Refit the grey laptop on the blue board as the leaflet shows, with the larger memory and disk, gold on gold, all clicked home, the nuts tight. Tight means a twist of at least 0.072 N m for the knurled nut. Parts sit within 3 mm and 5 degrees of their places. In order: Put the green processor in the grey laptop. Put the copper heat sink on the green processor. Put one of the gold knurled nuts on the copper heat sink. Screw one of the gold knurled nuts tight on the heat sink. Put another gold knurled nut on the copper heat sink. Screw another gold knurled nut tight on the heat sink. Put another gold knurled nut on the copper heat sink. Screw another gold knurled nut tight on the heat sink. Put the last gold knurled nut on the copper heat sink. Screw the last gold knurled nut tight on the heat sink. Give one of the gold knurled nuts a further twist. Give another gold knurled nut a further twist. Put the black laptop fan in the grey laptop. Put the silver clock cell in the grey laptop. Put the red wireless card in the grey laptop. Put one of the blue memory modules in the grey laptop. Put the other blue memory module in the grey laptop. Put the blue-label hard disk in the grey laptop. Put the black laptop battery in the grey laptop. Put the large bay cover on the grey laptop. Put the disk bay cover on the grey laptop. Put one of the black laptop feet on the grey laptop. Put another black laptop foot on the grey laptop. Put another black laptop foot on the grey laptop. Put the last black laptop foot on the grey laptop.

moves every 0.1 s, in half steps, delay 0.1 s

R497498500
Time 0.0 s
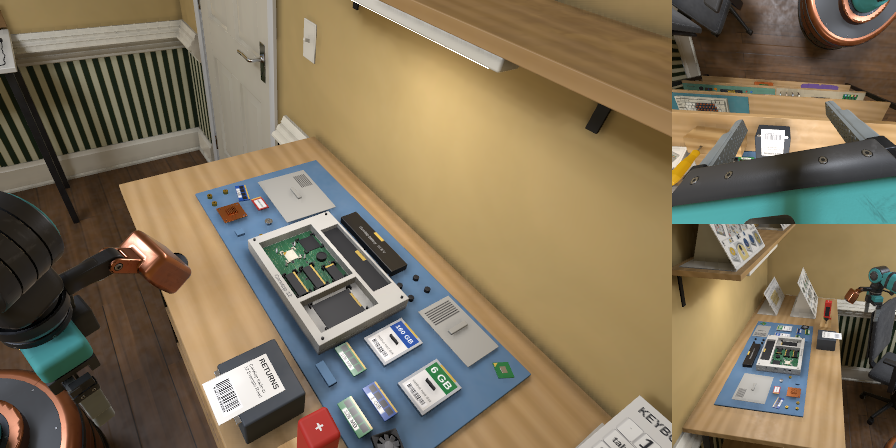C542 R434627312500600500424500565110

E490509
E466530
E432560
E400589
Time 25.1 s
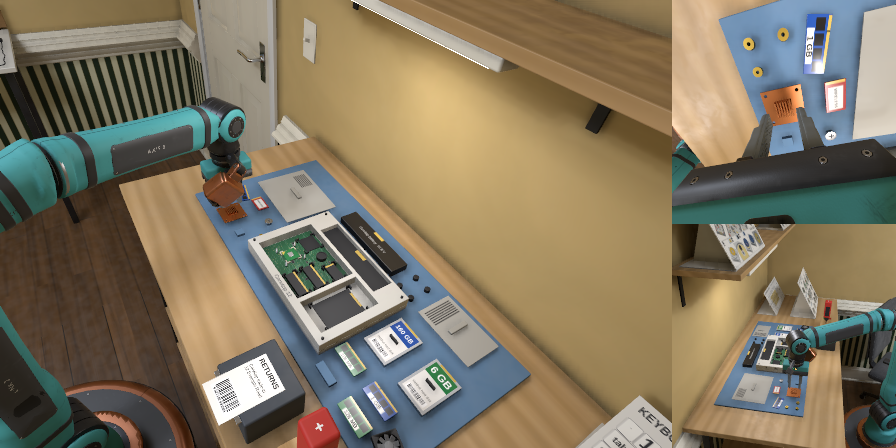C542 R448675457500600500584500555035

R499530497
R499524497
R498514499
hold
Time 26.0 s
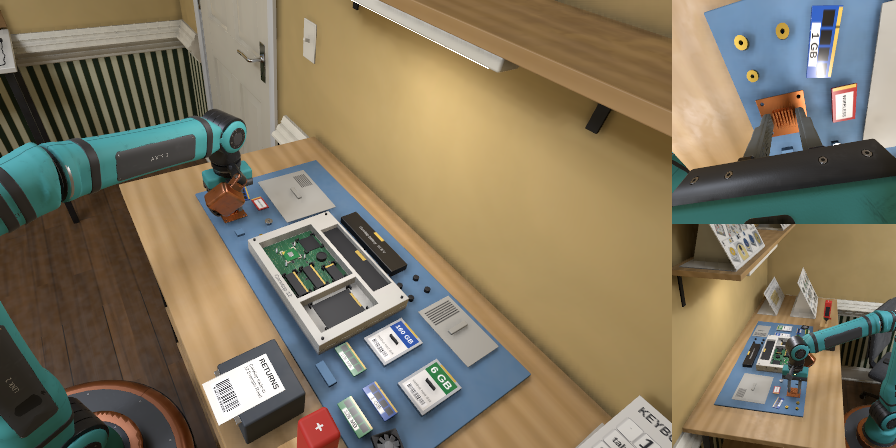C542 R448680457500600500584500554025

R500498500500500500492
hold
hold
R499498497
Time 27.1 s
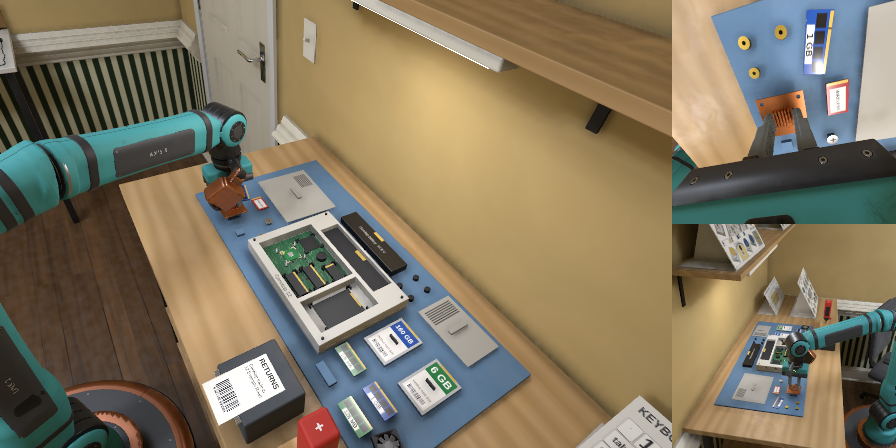C542 R450673455500600500584500554025

R585466419500498500500
R601486406
R605494402
R607498401
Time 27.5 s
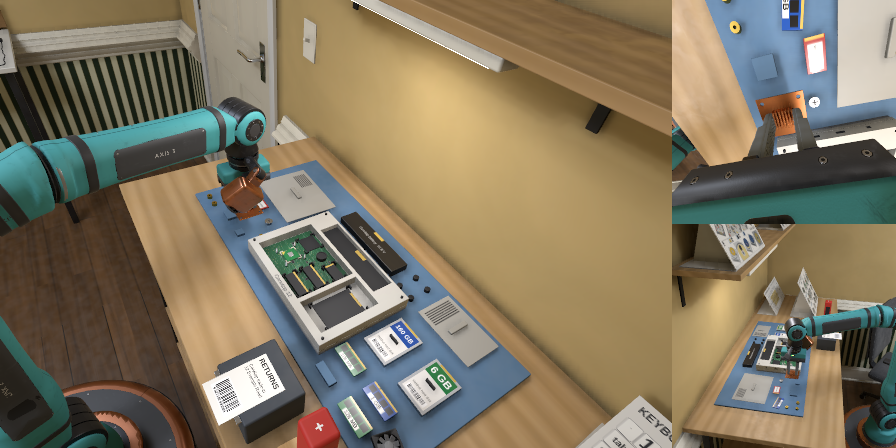C542 R465666442499600500584501555025

R604500403
R598504409
R584508419
R559518441499498497500
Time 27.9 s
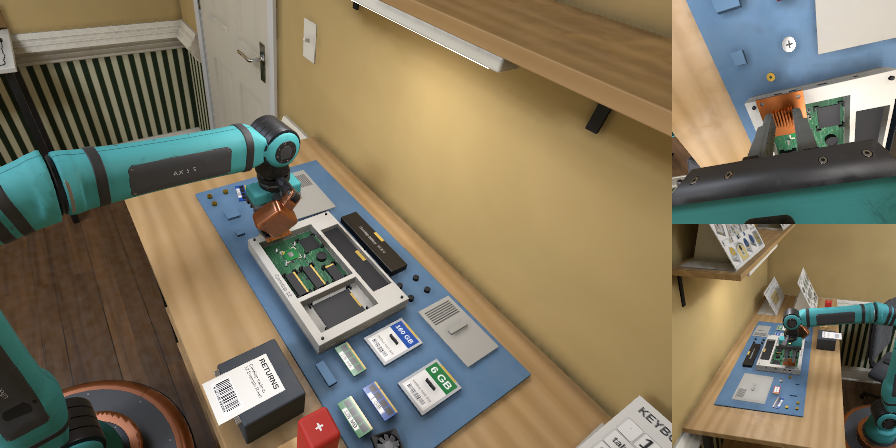C542 R484667425499600501584501555025

R535524466
R515520486
hold
hold
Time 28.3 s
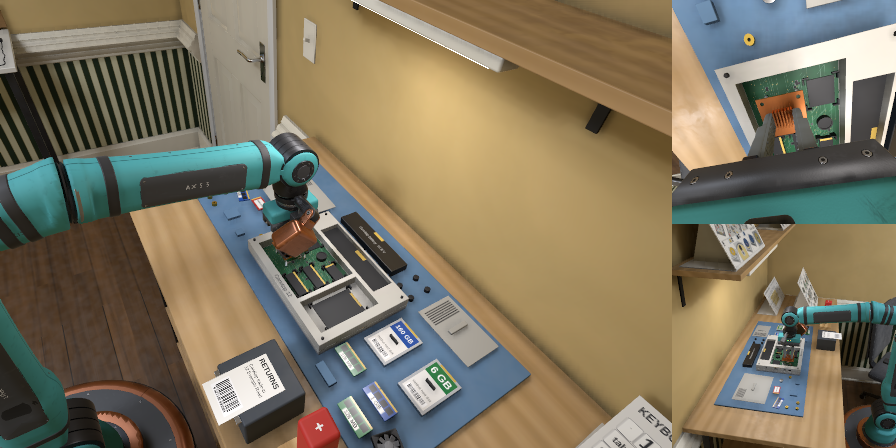C542 R490671419500600500583500556025

hold
hold
R498498499
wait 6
R497498501
hold
hold
hold
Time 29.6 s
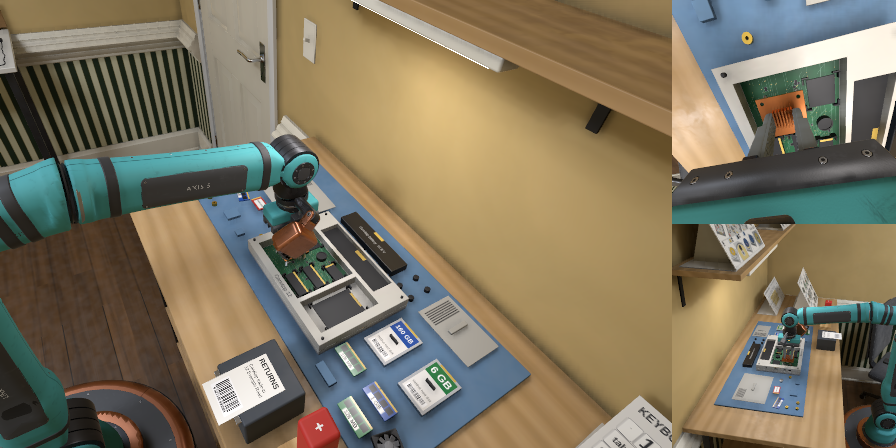C542 R490671419500600500583500556025

R497504501
R497512501
R497514501
R497512501
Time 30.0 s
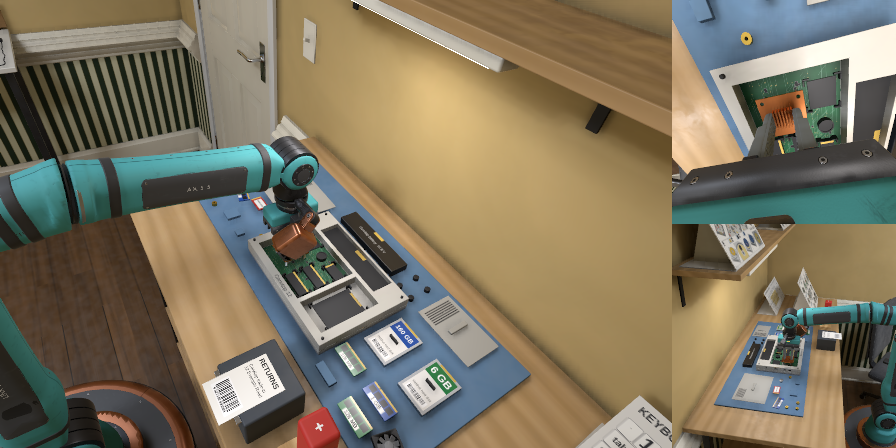C542 R490673419500600500583500556025

R498510499
R498510499
R498510499
R498510499
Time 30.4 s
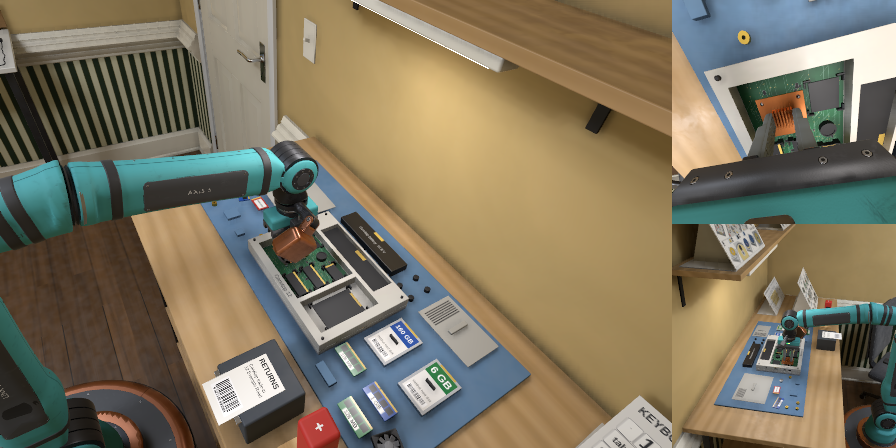C542 R490675419500600500583500556025

hold
hold
hold
hold
R497498501500500500510
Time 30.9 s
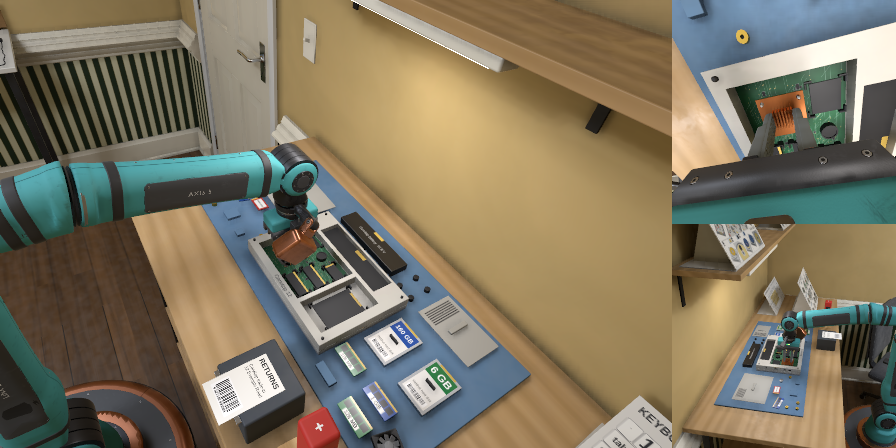C542 R490676419500600500583500556025

R497498501500500500508
hold
R498496499
hold
hold
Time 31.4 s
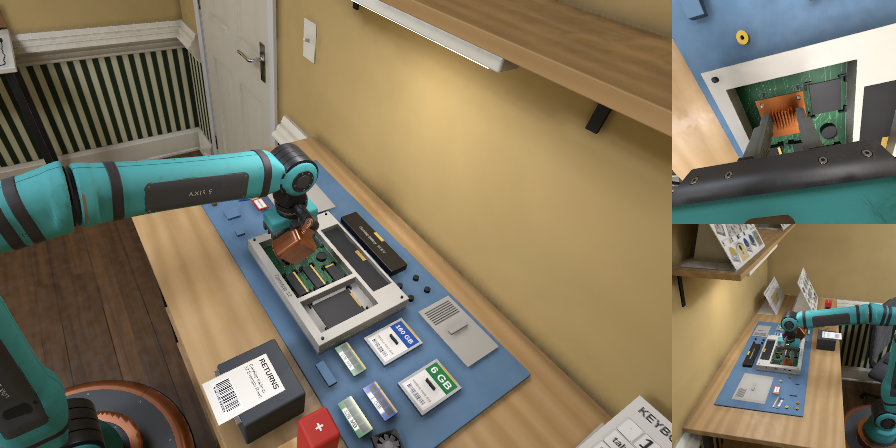C542 R490676420500600500583500556033

hold
R498478499
R492458504500496500497
R462448528500472500500
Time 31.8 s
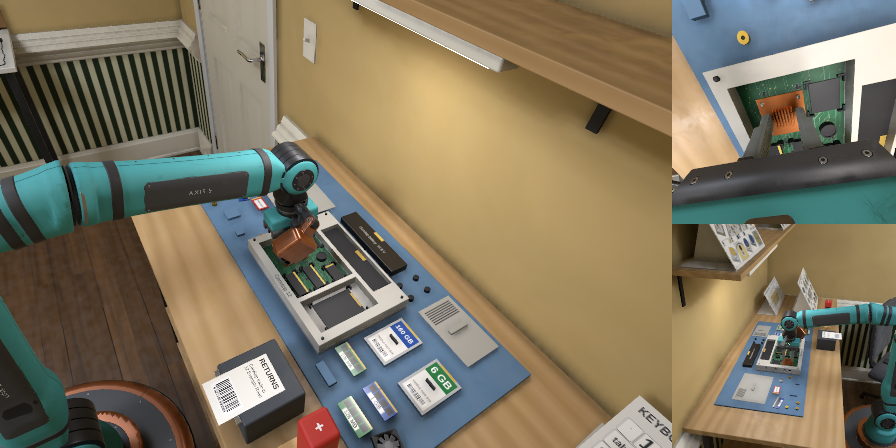C542 R490673420500600500583500556030

R425456558500444500500
R394472583500418500500
R379486598500404500496
R371494604500396500500
